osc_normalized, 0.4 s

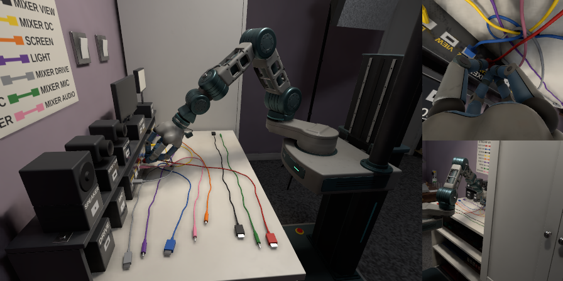R 694 26 66, 65 4 -75, 0 100 6, 17, tips 0 -25 157, 6 0 157, 0 11 160, -6 0 158. Base. Camera 553 721 430, -10 -91 -40, -99 10 1

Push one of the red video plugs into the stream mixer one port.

[0.047, -0.003, 0.008, 0.000, 0.000, 0.000, 0.97, 0.000, 0.000, 0.000, 0.000, 0.000, 0.000, 0.000, 0.000, 0.000, 0.000, 0.000, 0.000, 0.000, 0.000, 0.000]
